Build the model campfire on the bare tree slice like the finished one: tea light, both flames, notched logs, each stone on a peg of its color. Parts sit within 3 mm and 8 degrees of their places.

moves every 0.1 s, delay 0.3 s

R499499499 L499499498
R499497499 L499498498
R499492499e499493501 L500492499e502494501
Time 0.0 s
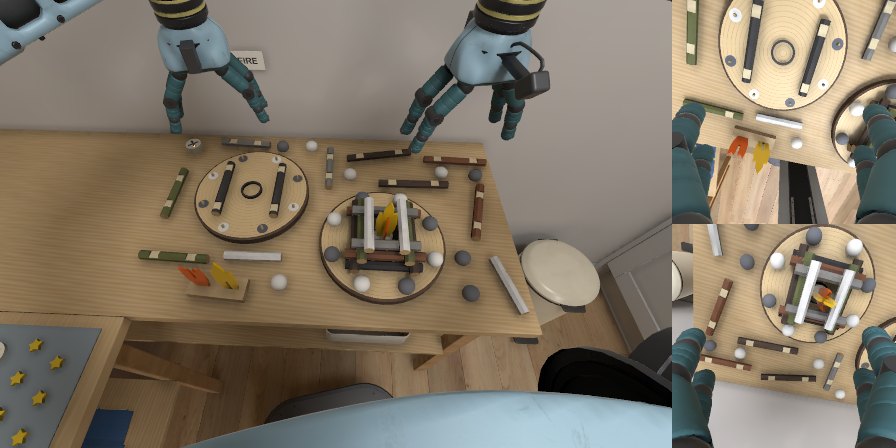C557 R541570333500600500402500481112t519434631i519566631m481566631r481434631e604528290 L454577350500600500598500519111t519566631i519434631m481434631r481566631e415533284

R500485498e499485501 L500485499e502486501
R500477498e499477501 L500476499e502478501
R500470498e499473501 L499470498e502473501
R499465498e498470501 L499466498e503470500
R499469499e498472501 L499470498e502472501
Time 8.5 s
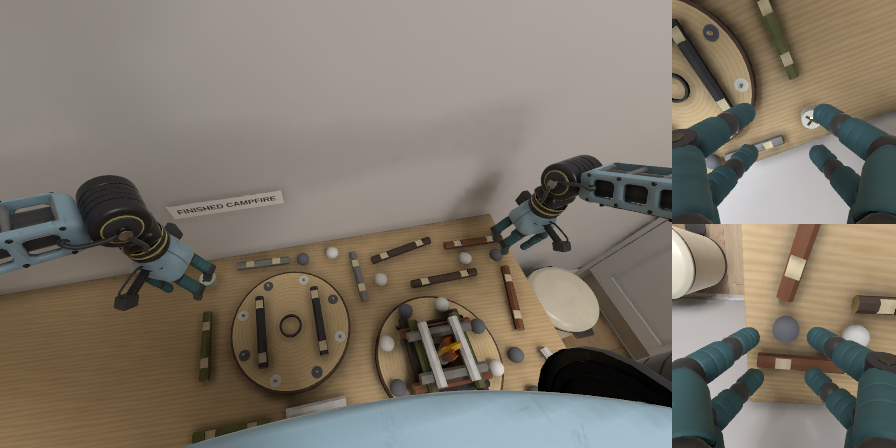C557 R602658338500600500403500475034t519474632i519525631m481525631r481475631e616555280 L431633304500600500403500525042t519529631i519471631m481471631r481529631e379551255

L484546530503500500500
L487548525
L490548519503500501500
L494541511e515519514
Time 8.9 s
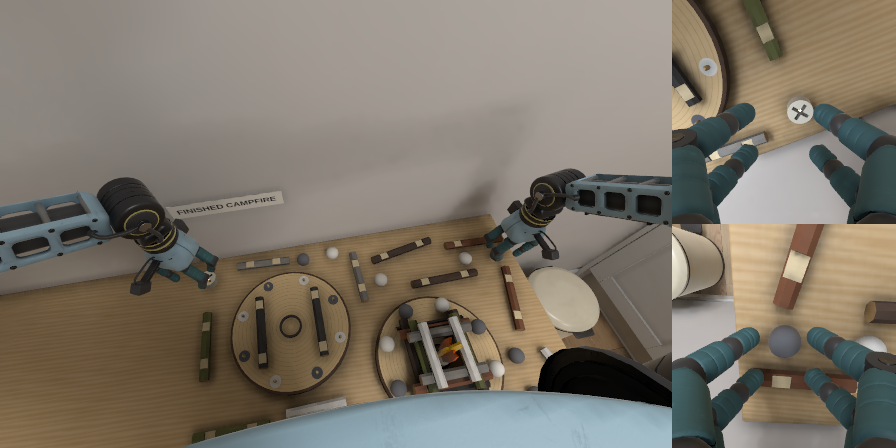C557 R601665338500600500403500475034t519474632i519525631m481525631r481475631e614558282 L426647315500600501403500525042t519529631i519471631m481471631r481529631e384557261

Re500503499 L496531506e511513510
L498518502
hold
hold
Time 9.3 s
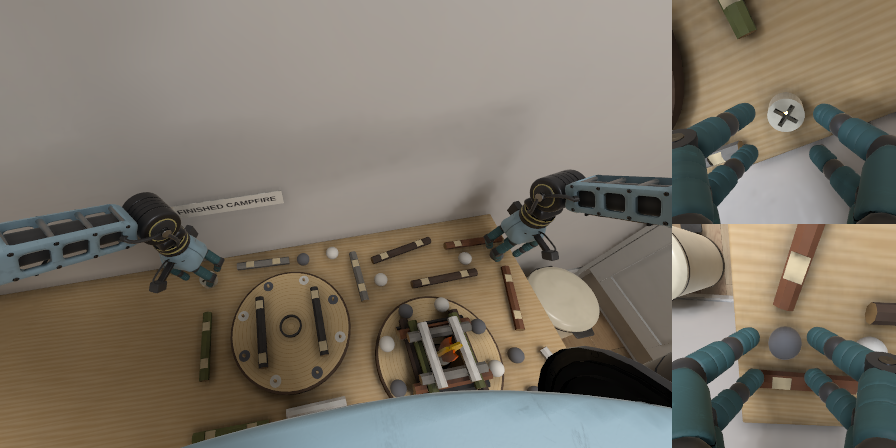C557 R601665338500600500403500475034t519474632i519525631m481525631r481475631e614558282 L423662321499600503403499525042t519529631i519471631m481471631r481529631e389564266

hold
L500506499t500495500i500505500m500505500r500495500
L500513500
L500516500t500495500i500505500m500505500r500495500
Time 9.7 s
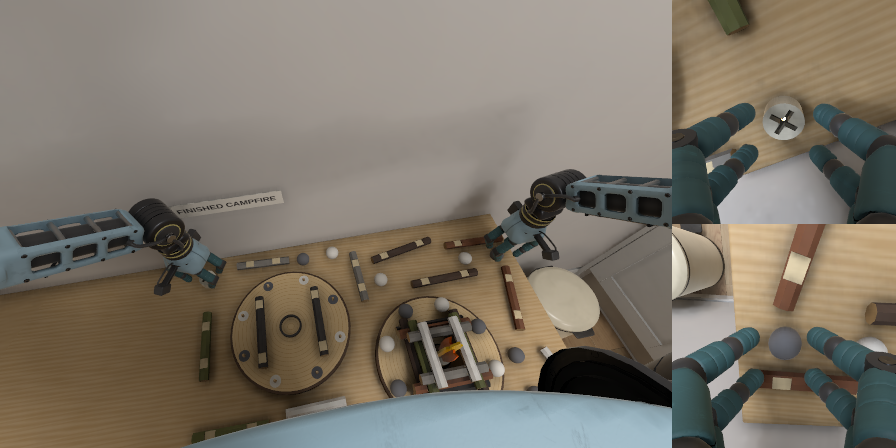C557 R601665338500600500403500475034t519474632i519525631m481525631r481475631e614558282 L423664321499600503403498525042t519529631i519471631m481471631r481529631e389565266

L500514499t500495500i500505500m500505500r500495500
L500509499t500495500i500505500m500505500r500495500
Lt500495500i500505500m500505500r500495500
Lt500495500i500505500m500505500r500495500
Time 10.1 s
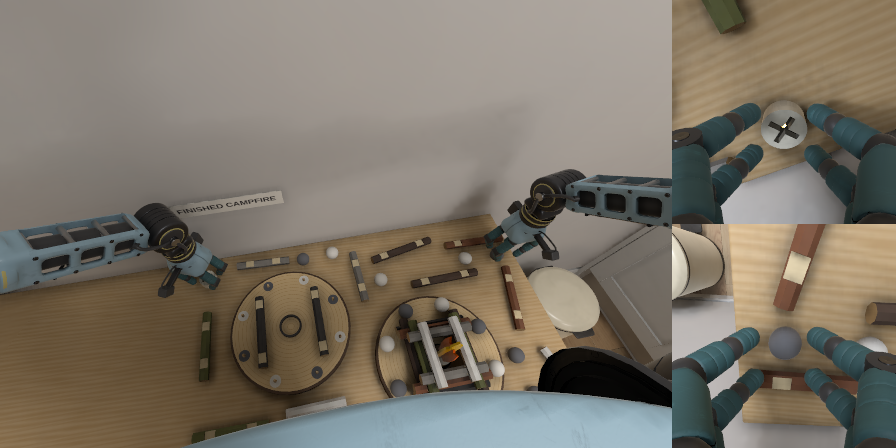C557 R601665338500600500403500475034t519474632i519525631m481525631r481475631e614558282 L423669321499600503403498525030t519523631i519476631m481476631r481524631e391567267

Lt500495500i500505500m500505500r500495500
Lt500495500i500505500m500505500r500495500
Lt500499500i500502500m500501500r500495500
Lt500497499i500504499m500504499r500496499
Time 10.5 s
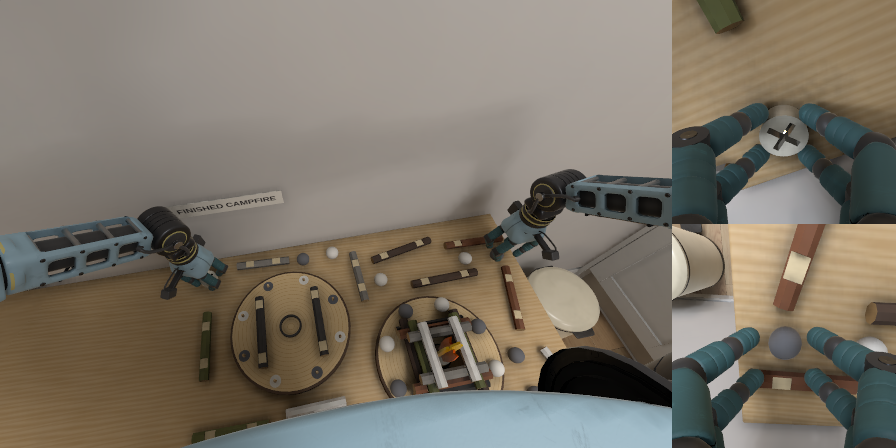C557 R601665338500600500403500475034t519474632i519525631m481525631r481475631e614558282 L423670321499600503403498525019t519517631i519482631m481482631r481518631e392568267

L500498498500501499500t500494497i500509496m500509496r500492496
L503489496500502499500t500491496i500514494m500515494r500488494
L509479493500504500500r500488495
L524472486500508500500m500513496
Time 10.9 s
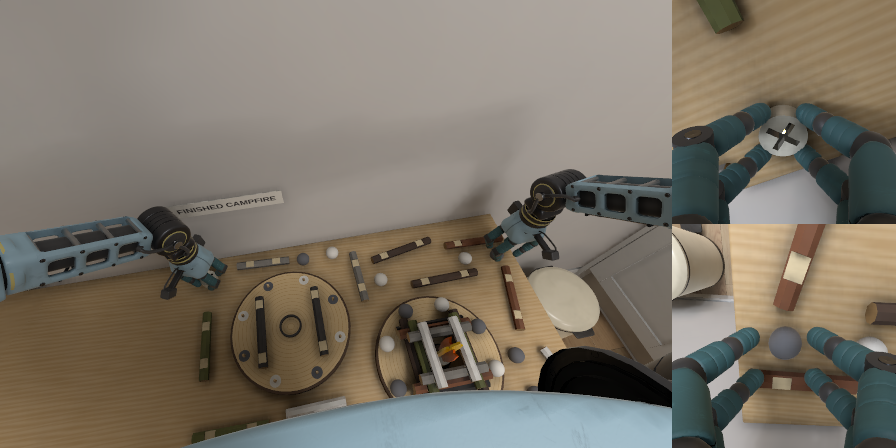C557 R601665338500600500403500475034t519474632i519525631m481525631r481475631e614558282 L423670321499600503403498525016t519515631i519483631m481483631r481516631e391568267

L538470479500513500500i500512496
L548473473500516500500
L553478470500518500500e507491510
L555485469500519500500e512496514
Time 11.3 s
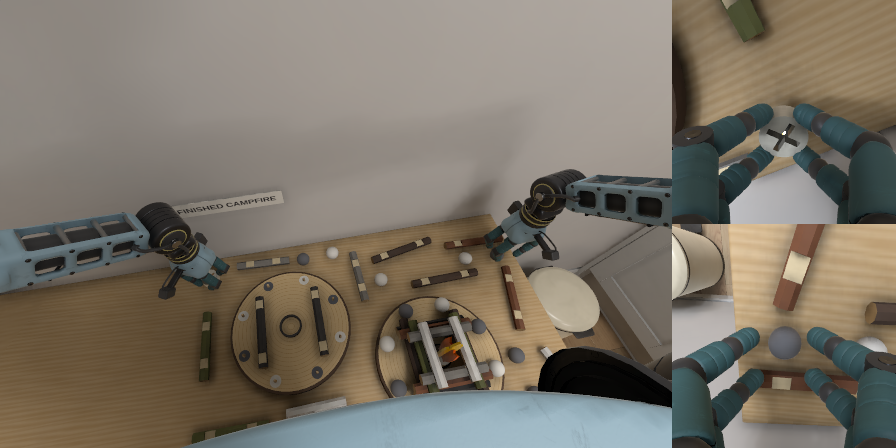C557 R601665338500600500403500475034t519474632i519525631m481525631r481475631e614558282 L430662317500600504406498533013t519514630i519484630m481484631r481515630e389564266

L556491468500519500500e517499518
L556497467499519500500e522506520
L556502467499519499500e527508522
L554507468499519499500
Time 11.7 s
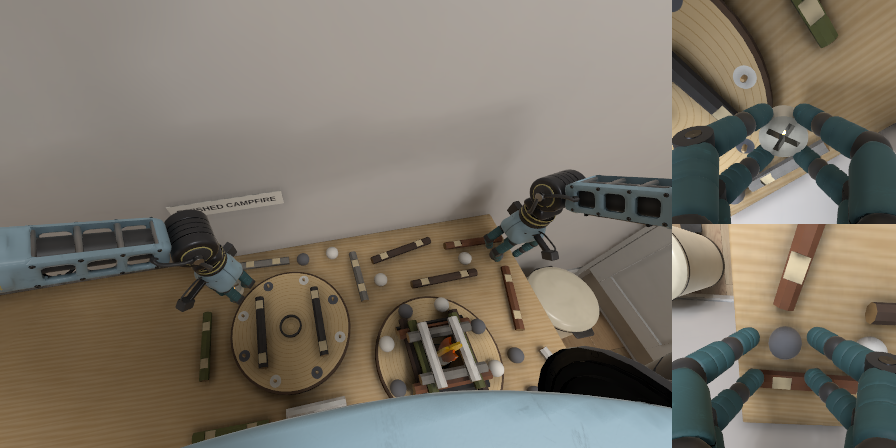C557 R601665338500600500403500475034t519474632i519525631m481525631r481475631e614558282 L449656307500600504415498553013t519514630i519484631m481484631r481515630e392562270

L550511471500518499500
L539514477500513499500
L526514484500509499500
L513510491
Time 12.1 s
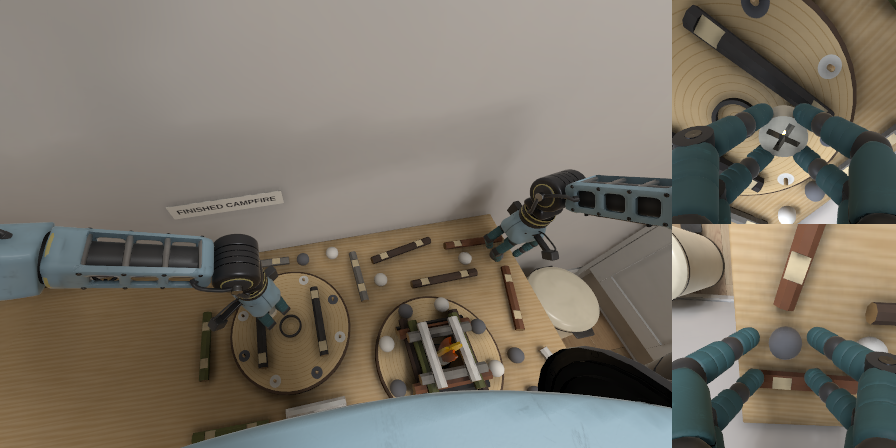C557 R601665338500600500403500475034t519474632i519525631m481525631r481475631e614558282 L468658296501600503429498571013t519514630i519484631m481484631r481515630e402566278

hold
hold
hold
R499507499t500506500i500495500m500495500r500505500 L498503500499502499500
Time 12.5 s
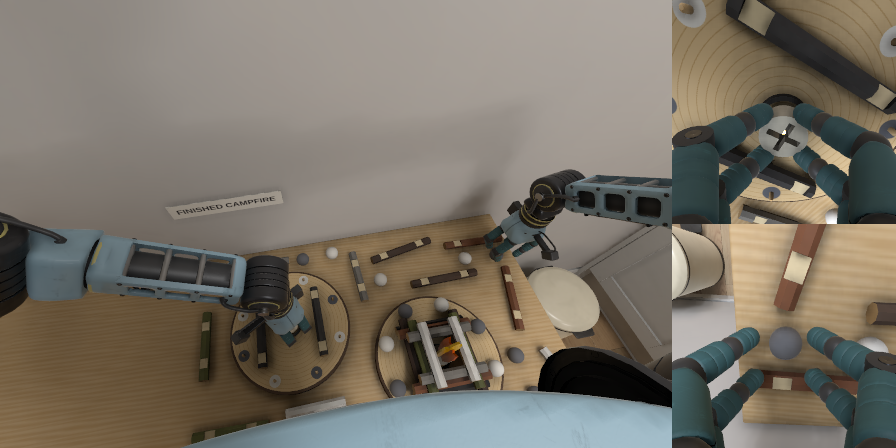C557 R601665338500600500403500475034t519474632i519525631m481525631r481475631e614558282 L475662292502600503435499576013t519514630i519484631m481484631r481515630e408570280

R498515500500501500500 L498507500498503498500t499494498m500512495r500490496
R498519500t500506500i500495500m500495500r500505500 L498509500498503498500
R498516500t500506500i500495500m500495500r500505500 L498508500499502499500
R498510499t500506500i500495500m500495500r500505500
R499504498t500506500i500495500m500495500r500505500 Lt500494498i500510496m500511496r500490497
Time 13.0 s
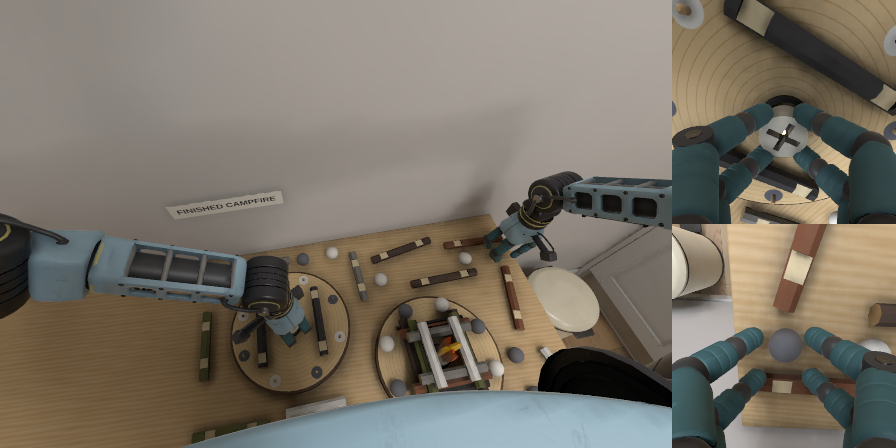C557 R601668338500600500403500475025t519479632i519521631m481521631r481479631e612560284 L475663293503600502437501578014t519514630i519484631m481484631r481515630e407571280

Rt500506500i500495500m500495500r500505500
Rt500506500i500495500m500495500r500505500
Rt500506499i500495500m500495500r500505500 L500500499
Rt500507499i500495500m500495500r500505500
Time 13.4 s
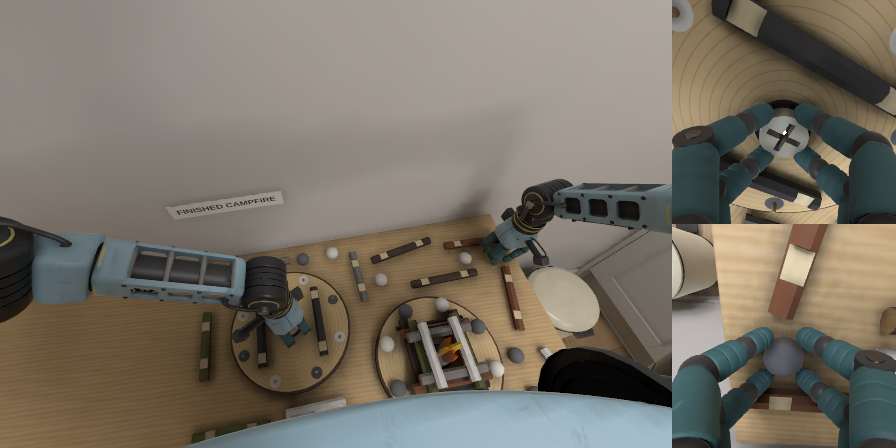C557 R601672338500600500403500476013t519486632i519516631m481516631r481484631e611561285 L475665293503600501438501578014t519515630i519485631m481485631r481516630e408571279

Ri500495500m500494500r500506500
Ri500494500m500493500r500506500
Rt500501500i500500499m500492499r500506500
R499498499t500504498i500495498m500493497r500505498 Lt500496499i500508497m500508497r500492497
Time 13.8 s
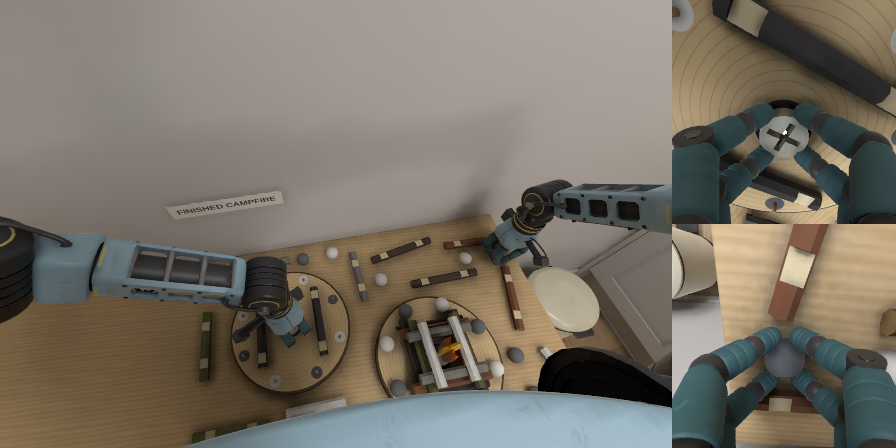C557 R601672338500600500403500476002t519492632i519511631m481513632r481489632e611561285 L475665293503600501438501578014t519515630i519485631m481485631r481516631e408571280

R496489498500498500500t500508497i500490496m500488495r500510495 Lt500499500i500503499m500503499r500497499
R489478496500496500500t499511496i500485494m500485493r500514493 Lt500501500i500499500m500499500r500501500
R473472492500489500500t499509496 Lt500503500i500497500m500497500r500503500
R457473487500482500500 Lt500505500i500495500m500495500r500505500
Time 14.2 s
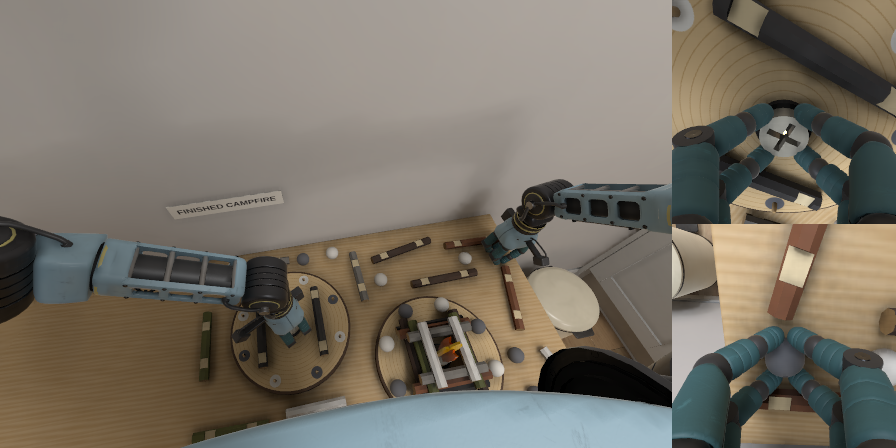C557 R601672338500600500403500475000t519493632i519510632m481510633r481492632e611561285 L475665293503600501438501578014t519515631i519484631m481485631r481516631e408571280

R444480483500477500500 L499497499t500509500i500491500m500491500r500509500
R438487481500474500500 L500494499i500493500
R436493481500473500500 L504486496500503500500m500495500r500504500
R436496481500473500500e486500520 L512480492500507500500i500499500m500499500
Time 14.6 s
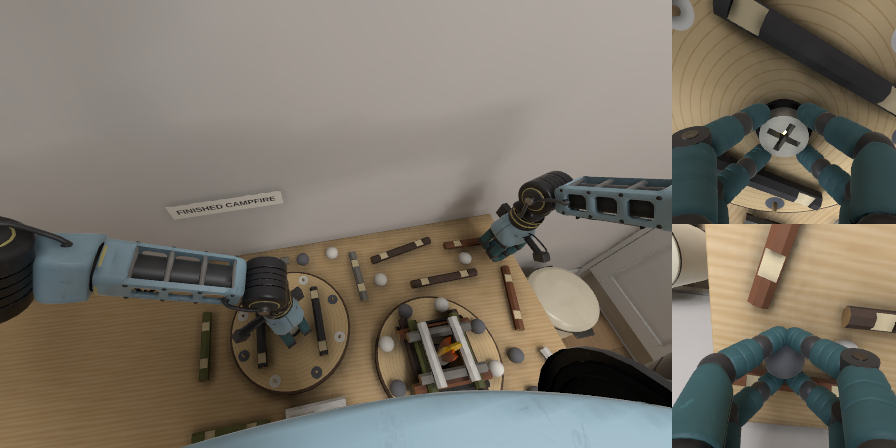C557 R591663335500600500408500462000t520497631i519507631m481508632r481493631e614557282 L475665293503600501438501578022t519519631i519480631m481481631r481520631e408571280

R435498480500473501500 L527481484501516501500e520492513
R436498480500473501500 L543486475501524501500e536497518
R436498480499473501500 L553493467501531501500
R436498480500473500500 L555498462500534501500
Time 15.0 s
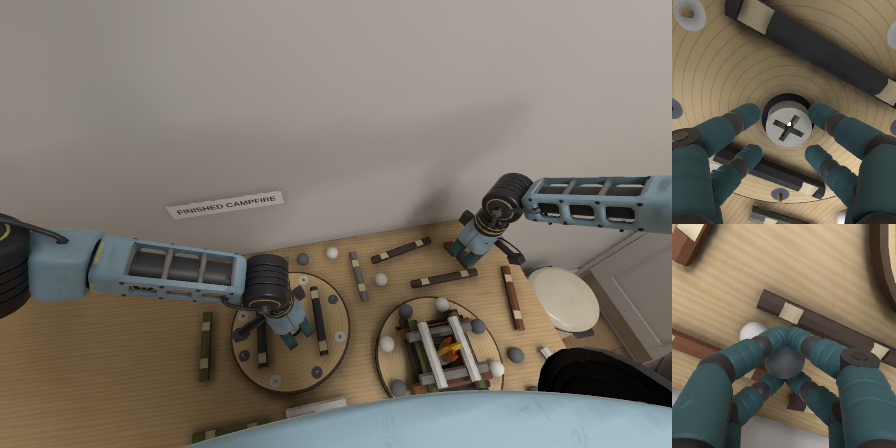C557 R569661329501600501425501434000t520497630i519507631m481508632r481493631e610557288 L477660291503600501442501581034t519525631i519475631m481475631r481525631e410569281

R435498480500473500500 L549501454500536501500
R435498480500474500500 L541502447500537501500
R435498480499474501500e456507529 L529502440500537501500e545507503
R435498480500473501500e453506527 L520503436500535501500e542506500
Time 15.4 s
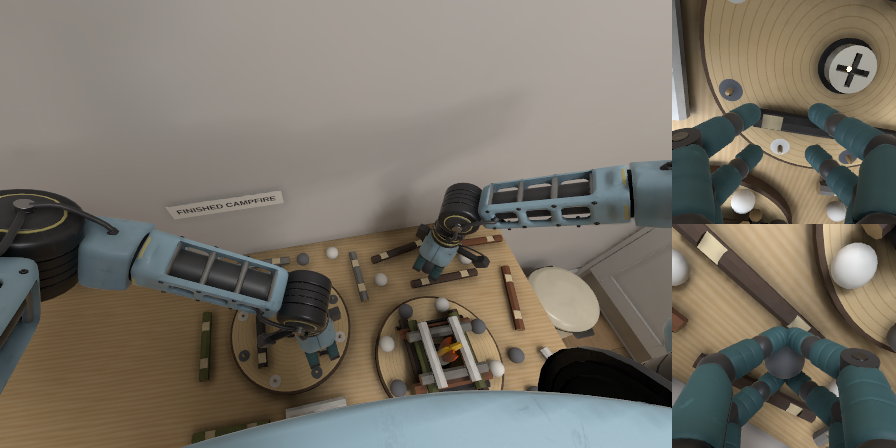C557 R547660322500600500450501414000t520497630i519507631m481508632r481493631e600559297 L495658280502600501475500597034t519525631i519475631m481475631r481525631e427571287

R436498480500473501500e449506524 L513506435500533500500e537510496
R436498480500473501500 L509510440499530500500e527523489
R438499481500474501500 L505515454499522500500e514531485
R442501482500476500500 L502517471500514500500e503532485
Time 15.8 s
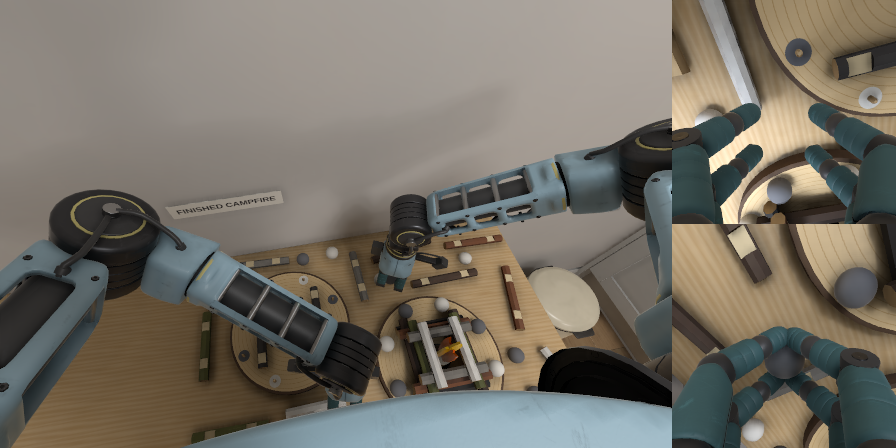C557 R524660316500600500480500402000t520497630i519507631m481508632r481493631e584562307 L505659260500600501518499598034t519525631i519475631m481475631r481525631e443574287

R454505486500481500500 L501513486e499521489
R469508490500487500500 L500507494
R484507495
R494504497
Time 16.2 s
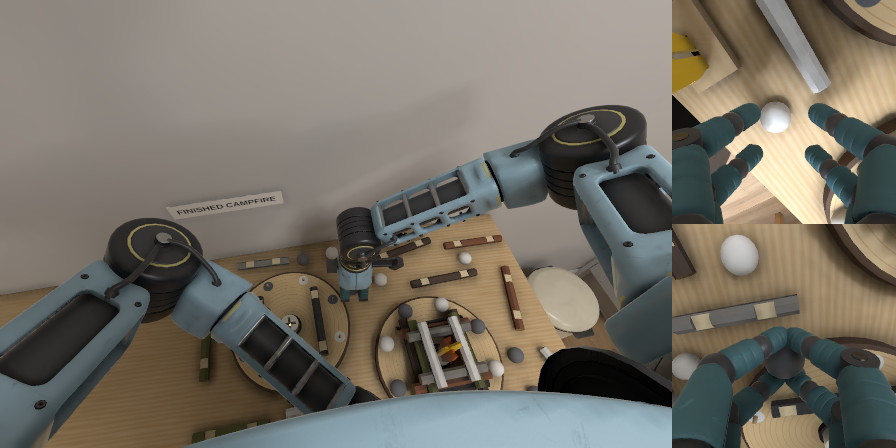C557 R504660310500600500510500401000t520497630i519507631m481508632r481493631e566565312 L507664246500600500542500591034t519525631i519475631m481475631r481525631e447583283

hold
R500500499500500501500
hold
hold
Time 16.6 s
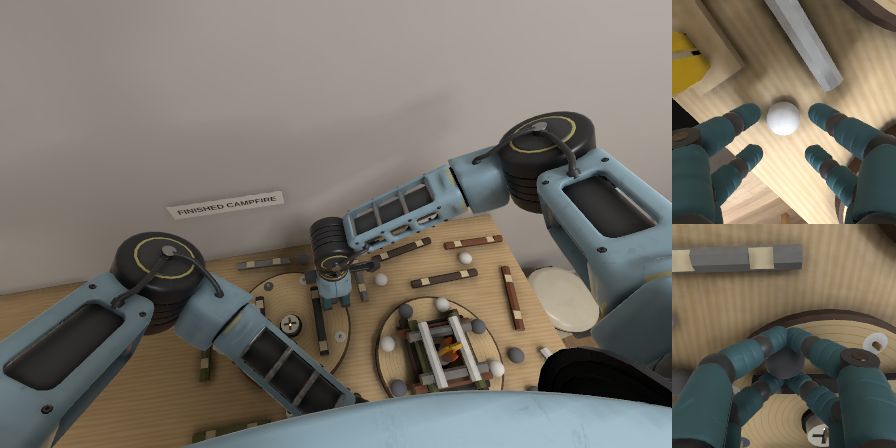C557 R498663308500600500519500402000t520497630i519507631m481508632r481493631e562567312 L508665245500600500543500590034t519525631i519475631m481475631r481525631e446584282

R500504499 L499508499t499496500i500505500m500505500r500496500e496509495
R499509498 L499515499e493517490
R499511498 L499519498t500496500m500505500r500496500e493518489
R499510498 L499516498t500496500i500505500m500505500r500496500
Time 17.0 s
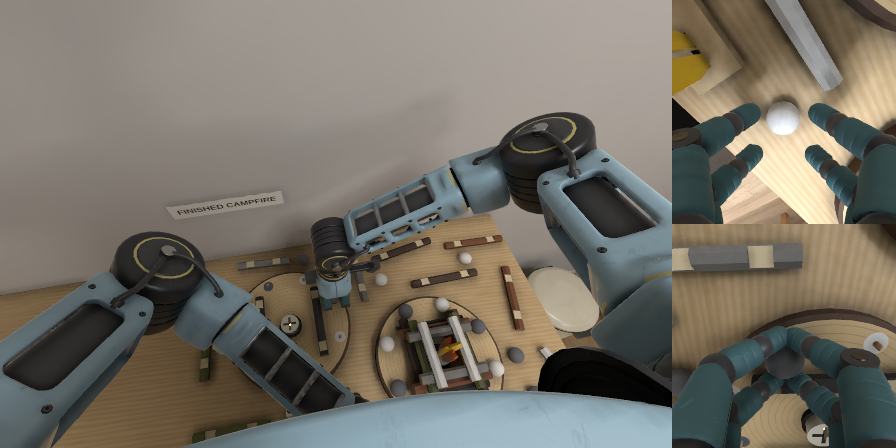C557 R498663308500600500519500402000t520497630i519507631m481508632r481493631e562567312 L508665245500600500543500590034t519525631i519475631m481475631r481525631e446585282

L499511499500500500500t500496500i500504500m500505500r500496500
L500505499t500496500i500504500m500505500r500496500
Lt500496500i500504500m500505500r500496500
Lt500496500i500504500m500505500r500496500
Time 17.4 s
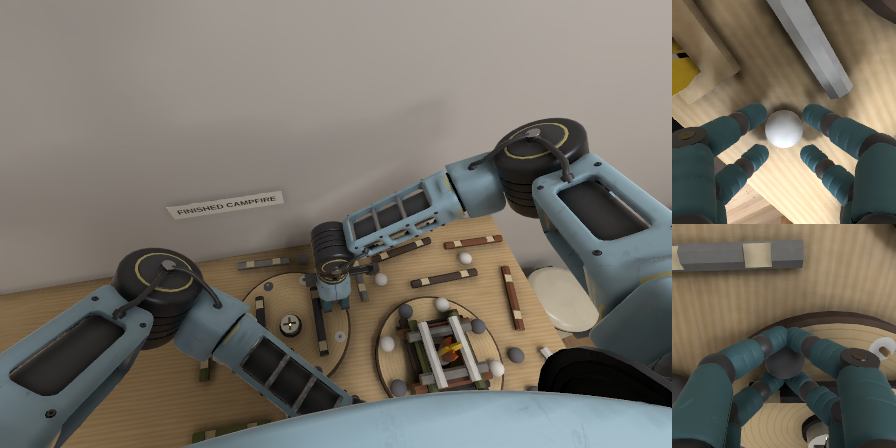C557 R498666308500600499519500402000t520497630i519507631m481508632r481493631e561569311 L507671245500600500543500590023t519520631i519481631m481481631r481520631e445590279

Lt500496500i500504500m500505500r500496500
Lt500496500i500504500m500505500r500496500
Lt500496500i500504500m500505500r500496500
Lt500496500i500504500m500505500r500496500
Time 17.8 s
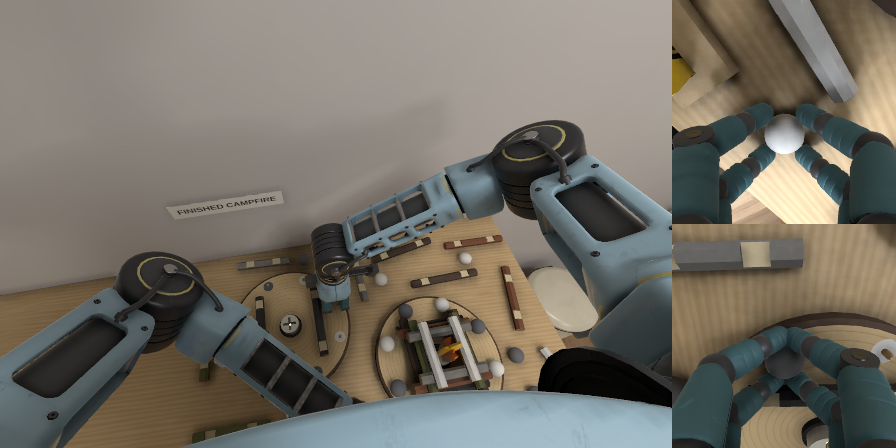C557 R498667308499600500519500402000t520497630i519507631m481508631r481493631e561569311 L507672245500600500543500590013t518515631i519485631m481487631r481516631e445590279

Lt500496500i500505500m500506500r500501500
Lt500495500i500505500r500501500
Lt500495500i500505500
R500500500 Lt500494500i500501500
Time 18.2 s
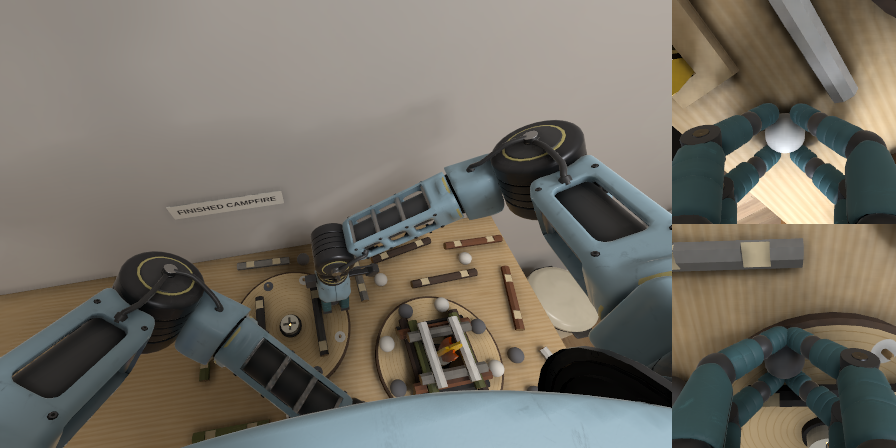C557 R498667308500600500519500402000t520497630i519507631m481508631r481493631e561569311 L507672245500600500543500590006t519511631i519489631m481491632r481512631e445590279

Lt500497498i500504498m500506497r500496499
Lt499494497i500509496m500511495r500491497
R500500499 Lt499492495i500513494m500514493r500488495
hold
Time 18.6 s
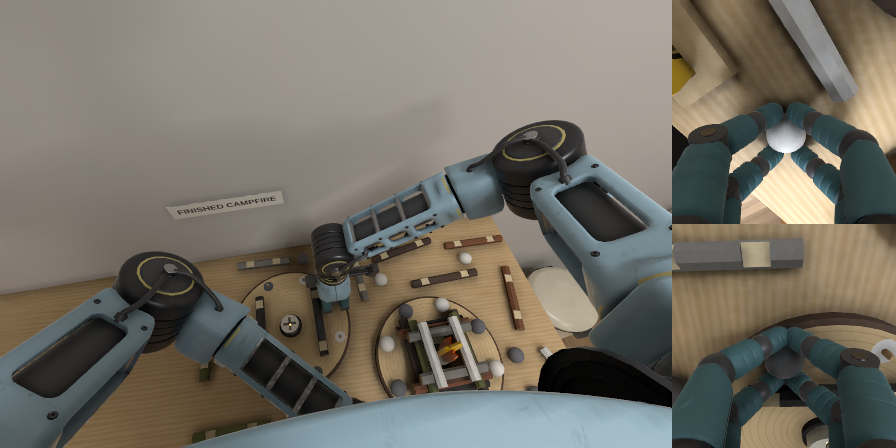C557 R498667308500600500519500402000t520497630i519507631m481508631r481493631e561569312 L507672245500600500543500590001t519509632i519491632m481492632r481514631e445590279

Lm500512494r500490496
hold
Rt499504497i500491495m500490495r500510495 L499494501
Rt499494500i500501498m500501498r500499498 L497483504500499500500
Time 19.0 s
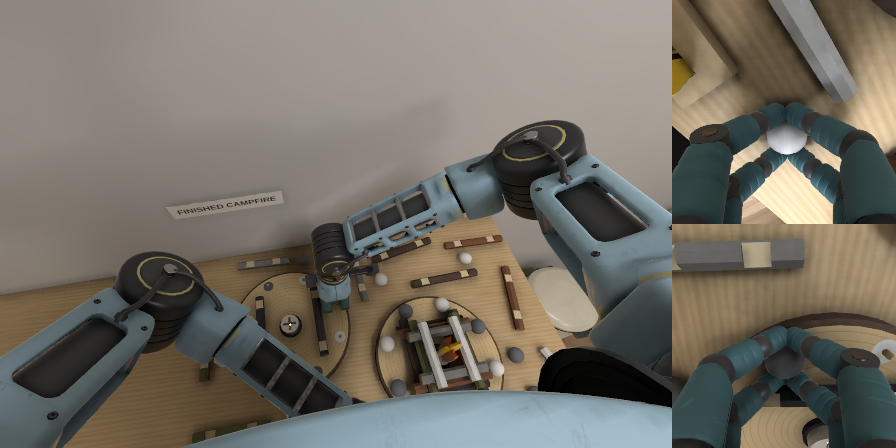C557 R498667308499600500519500402000t520497630i519507631m481508631r481493631e561569311 L507672245500600500543500590000t519507630i519494631m481495631r481511630e445590279

Rt499484501i500513500m500513500r500486500 L492474515500497500500
R500500499t499481501i500517501m500517500r500483500 L484471530500493500500
R500499499t499481500i500518501m500518500r500482500 L477475544500489500500
R500496499t500491500i500511500m500514500 L471482553500487500500
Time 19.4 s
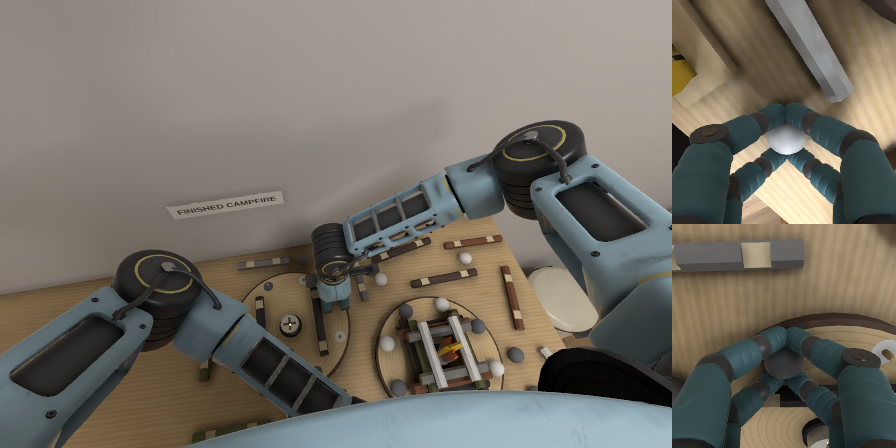C557 R498667308499600500519500402000t519494630i519508630m481509631r481492631e561569312 L507669246500600500542500591000t519507630i519494631m481495631r481510630e443588280

R502492500500499500500t500497500m500505500r500495500 L468489556500486500500
R506486501500497500500i500501500m500499500r500500501 L465494556500485500500
R518485505500491500500t500501500i500499500r500501500 L461495553500485501500e458478498
R535488510500482500500 L457496549501485501500e458478495
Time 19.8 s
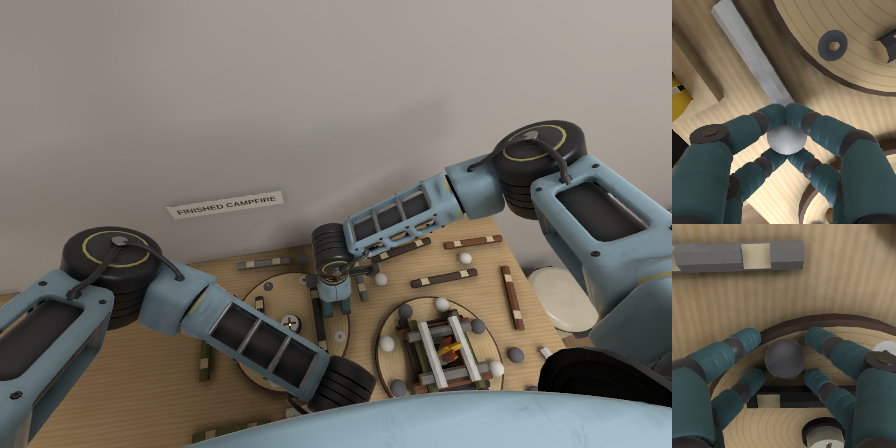C557 R498666308500600500519500402035t519474631i519526631m481527631r481474631e562568311 L499661261500600500531500595000t519507630i519494631m481495631r481510630e428580284

R551494515500475500500r500501500 L452496544501485501500e457480490
R560497518500470500500 L448496539501485500500e455481485
R565499519500468500500e553489484 L444496533500485500500
R565500520500467500500e554496478 L441496528500485500500
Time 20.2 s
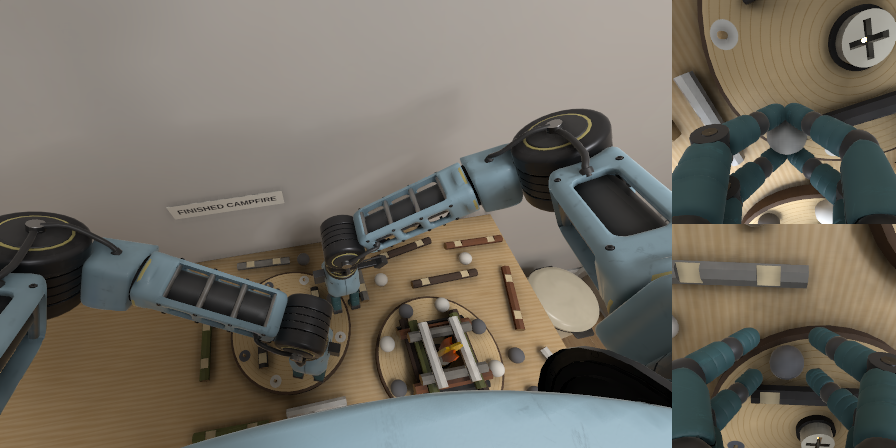C557 R506662310499600500532500405035t519475631i519526631m481525631r481474631e572563311 L485659279500600500513500599000t519507630i519494631m481495631r481510630e414572282

R566501520501467499500e552498474 L440499525500486501500
R566501520501466499500e548499471 L441503523501486501500
R566500520501466499500e543498470 L450508518501488501500
R566500520500466499500e537496471 L464514512500492501500
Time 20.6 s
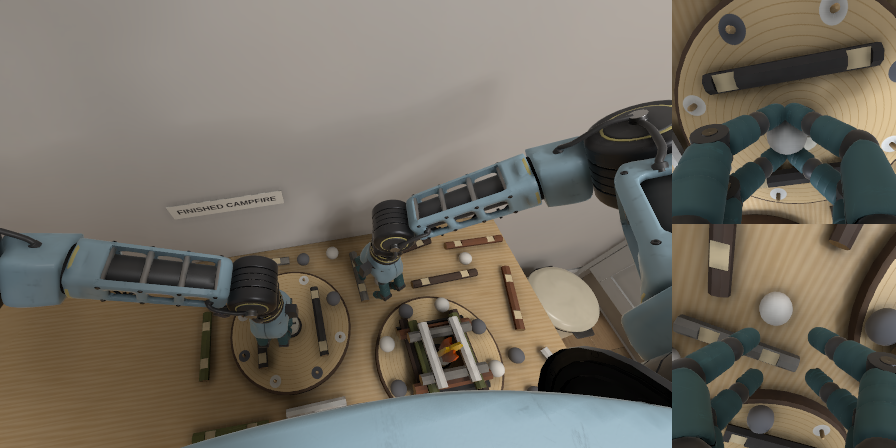C557 R528661317499600499565500424034t519475631i519525631m481525631r481475631e590560304 L466658291501600499495501600000t519507630i519494631m481495631r481510630e398566274

R566500520500466499500e533498470 L480514506500496500500
R566501520500466499500
R565501520501467500500
R563502519501468500500
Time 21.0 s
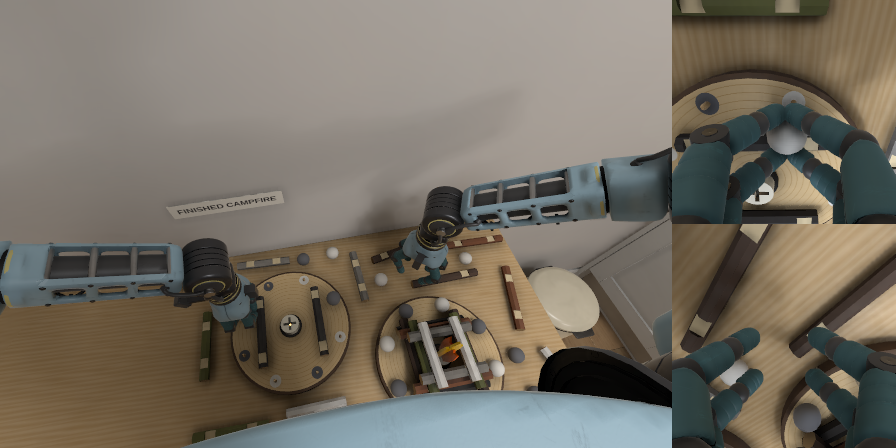C557 R551662325499600500590500456034t519475631i519525631m481525631r481475631e605559294 L450661297500600500482500598000t519507630i519494631m481495631r481510630e392565268

R553504516501473500500
R539508511500480499500
R523509507500487499500 L499500500
L499500500
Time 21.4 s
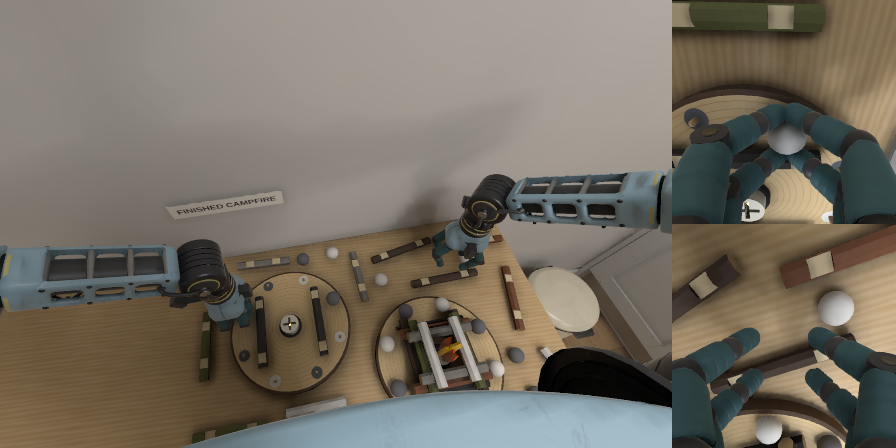C557 R573662332499600500600501493034t519475631i519525631m481525631r481475631e611558286 L448662298500600500482500598000t519507630i519494631m481495631r481510630e391566268

hold
R500499499
hold
hold
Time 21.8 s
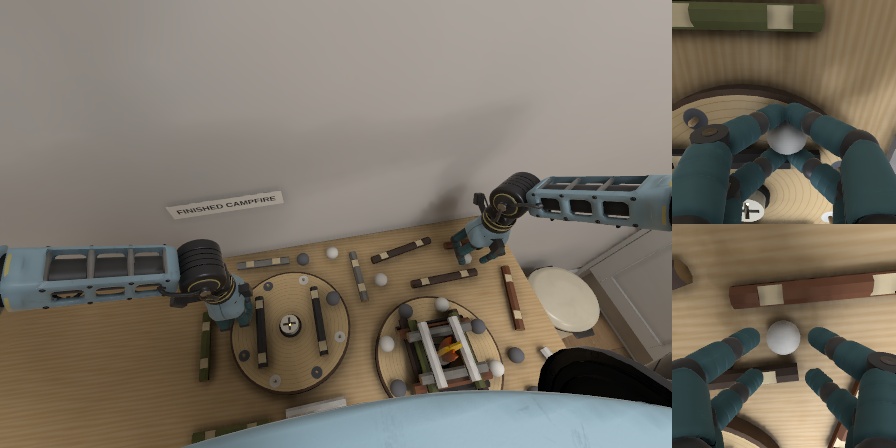C557 R581665335499600499600501508034t519475631i519525631m481525631r481475631e611559286 L448663298500600500482500598000t519507630i519494631m481495631r481510630e391566268

R498507501t500505500i500495500m500495500r500505500 L500504499
R498515502 L500509498
R498518501t500505500m500495500r500505500 L500512498
R499516501t500505500i500495500m500495500r500505500 L500510499
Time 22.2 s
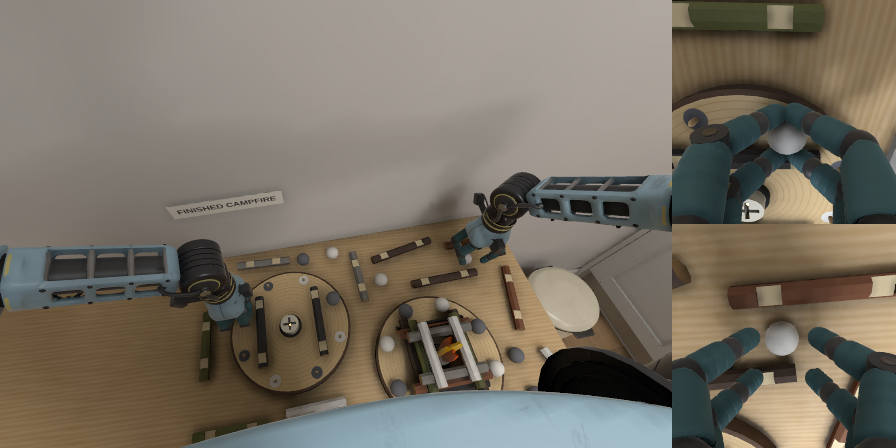C557 R581665335500600500600500508034t519475631i519525631m481525631r481475631e611559286 L448663298500600500482500598000t519507630i519494631m481495631r481510630e391566268

R499510499t500505500i500496500m500495500r500505500 L500506499
R499504499501500500500t500505500i500496500m500495500r500505500
Rt500505500i500496500m500495500r500505500
Rt500505500i500496500m500495500r500505500
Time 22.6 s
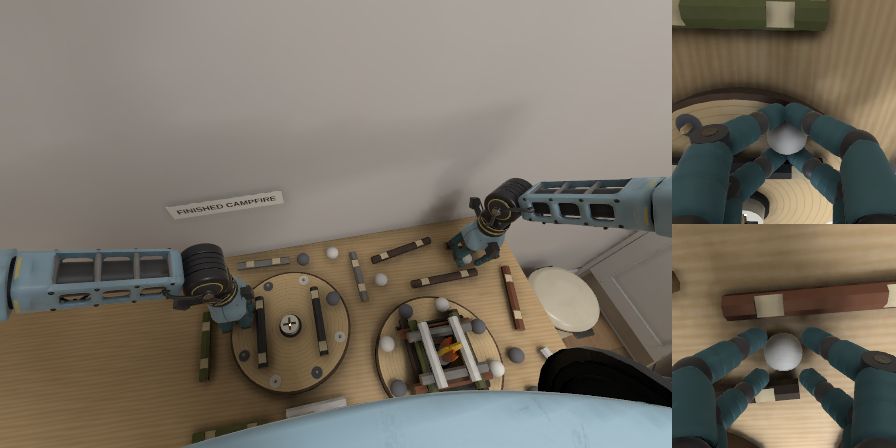C557 R581671335500600499600500508021t519482631i519520631m481519631r481481631e608562289 L449666298500600500482500598000t519507630i519494631m481495631r481510630e392568268

Rt500505500i500496500m500495500r500505500 L499500499
Rt500505500i500496500m500495500r500505500
Rt500505500i500495500m500495500r500503500
Rt500501500i500499500m500499500
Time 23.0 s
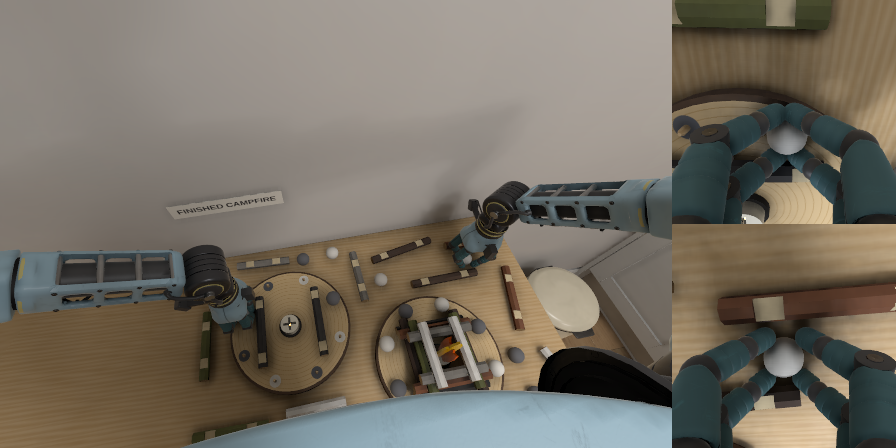C557 R581672336500600500600500508011t519488631i519515631m481513631r481487631e608562289 L449667298500600500482500598000t519507630i519494630m481496631r481510630e392568269

Rt500503498i500494497m500494497r500507497
R499497498t500508496i500488495m500488495r500513495 Lm500511495
R496488497t500509496i500487495m500487495r500514494 Lt499499499i500503497m500504497r500496498
R490479493500499500500 Lt499510501i500491500m500490500r500507500
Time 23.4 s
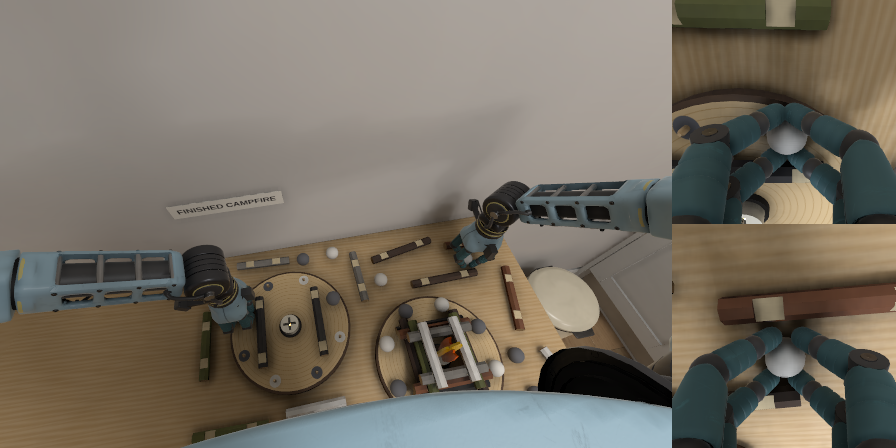C557 R581672336500600500600500508006t519491632i519513631m481511632r481489632e608562289 L449667298500600500482500598000t519507630i519494630m481496631r481510630e392568269

R475475484500497500500 Lt499517501i500482501m500481501r500514501
R460478474500494500500r500509496e502489500 Lt499517501i500481501m500480501r500515501
R449483468500493500500e497493505 L500497499t500512500i500485501m500484500r500512501
R445487465500492500500 L500494500t500504500i500494500r500505500
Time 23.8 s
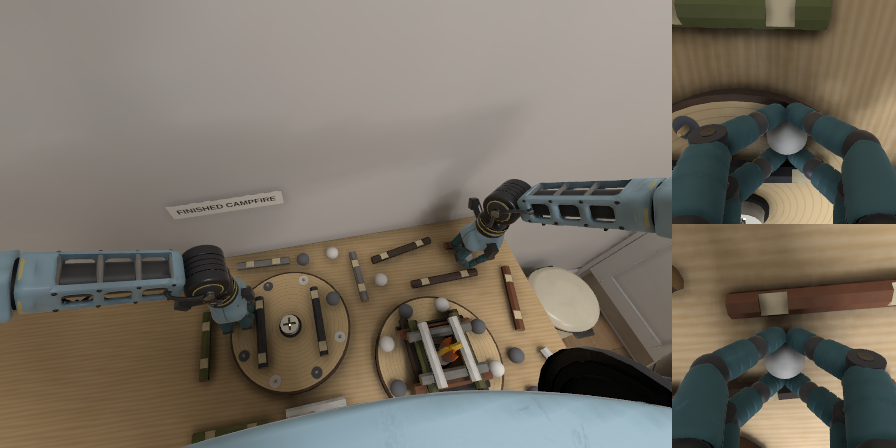C557 R579668334500600500600500508000t519494630i519509630m481507630r481494630e610560287 L449667298500600500482500598005t519512631i519491630m481492630r481513630e392568268

R444489464500492500500 L501486502500497500500m500497500r500501500
R444490464500492500500 L505478506500492500500t500499500m500501500
R444491464499492500500 L514470516501481500500t500499500
R443492464499492500500 L522465526502469500500
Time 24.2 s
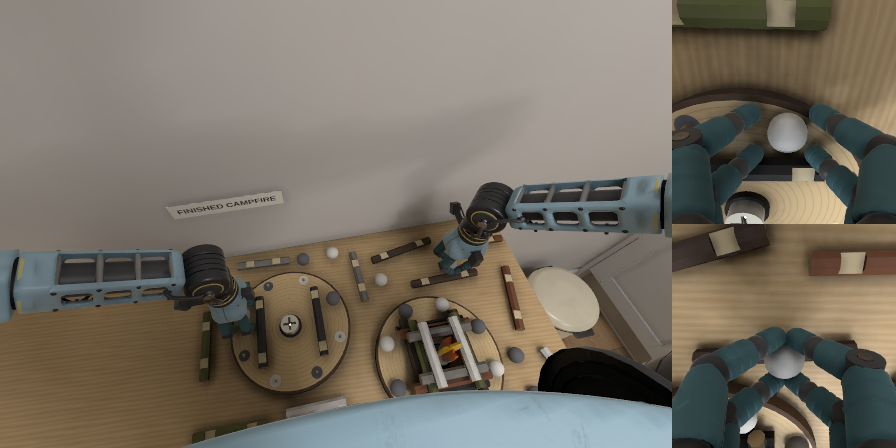C557 R562662324500600501599500517000t520494630i519509630m481507630r481494630e609558289 L449666298500600500482500598035t518526631i519475631m481474631r481526631e392567269

R443493464499492501500e470508526 L530465535502460500500
R444493464500492501500e464509527 L533470538502455500500
R444494463500492501500 L534480540502454499500
R444495463500492501500 L534491540503453499500e536506524
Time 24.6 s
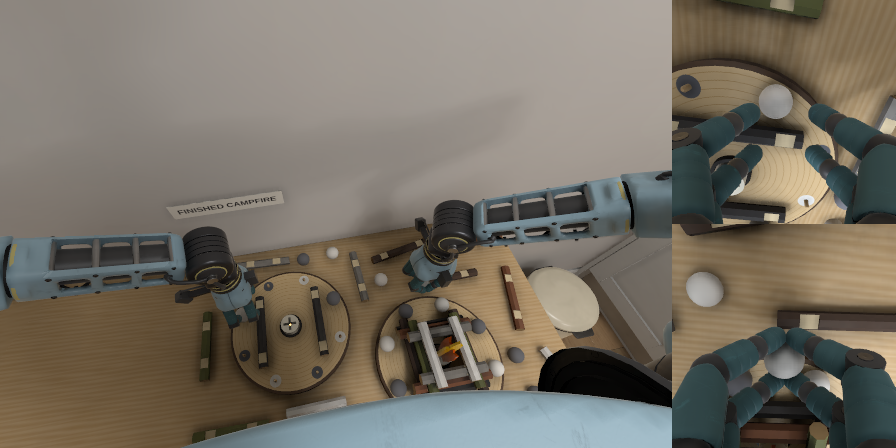C557 R542659312501600500596499526000t520494630i519509630m481507630r481494630e601561297 L454655304500600501457499590034t518525631i519475631m481475631r481525631e395565272

R444496463499492500500 L534507540503453498500
R443497463500492500500 L534520539503453498500
R443499463500492500500 L532530538503456498500
R443500464500492501500 L529535534504460498500
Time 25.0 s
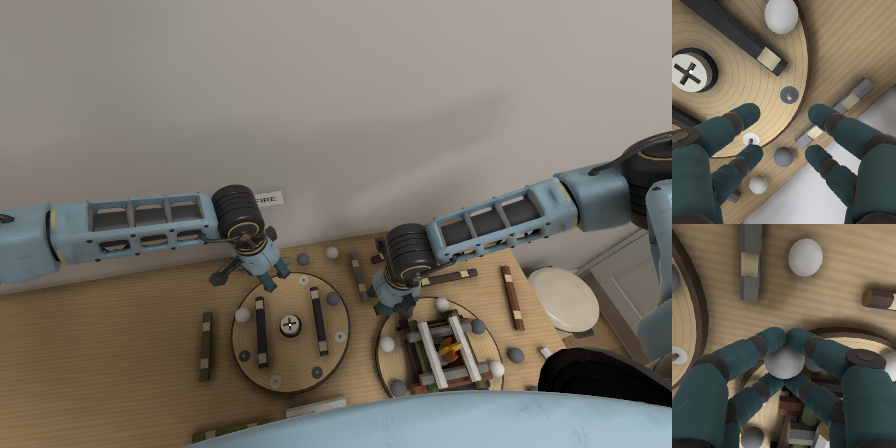C557 R523657299500600501593500536000t520494630i519509630m481507630r481494630e587565305 L466649319499600503416498554034t518525631i519475631m481475631r481525631e407567280

R444502464499492501500e440518506 L522533525504470499500
R444503463499492501500 L514527516503480499500
R444503463500492501500 L506516507
R443503463500492501500 L501508502502496500500
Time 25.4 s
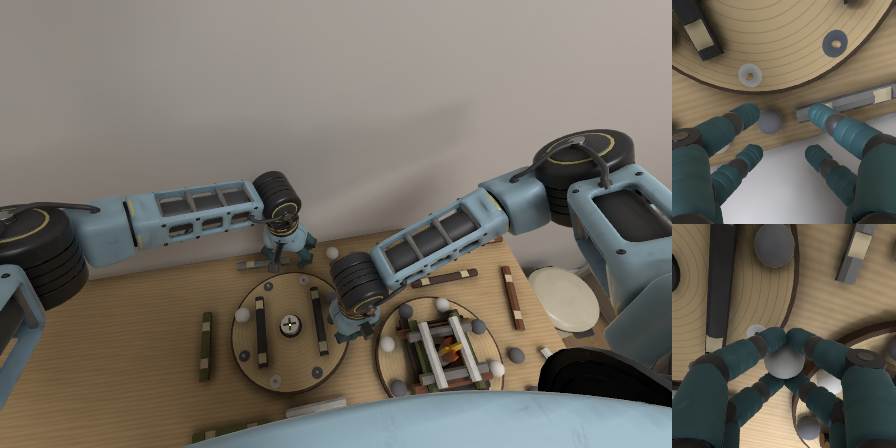C557 R503657287501600500590499544000t520494630i519509630m481507630r481494630e566572309 L477659332499600505400499505034t518525631i519475631m481475631r481525631e424576284

R445504464500493501500
R449506467500493501500
R460509474500495501500
R473512483500496501500
